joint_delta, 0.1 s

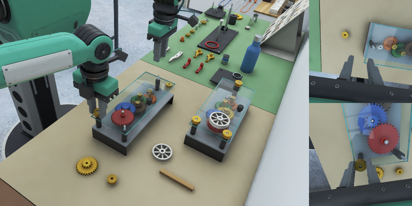R joints 97 48 -96 123 -86 87 163, 469 -185 107, -1 0 -100, 100 3 -1, 24. L joints 97 35 -87 115 98 -94 80, 492 103 162, 0 0 -100, 0 -100 0, 30. Torso joints 505. Base. Camera 843 -570 605, -35 67 -65, 85 52 9

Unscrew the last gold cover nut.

R493502508500500503246476 B500500500
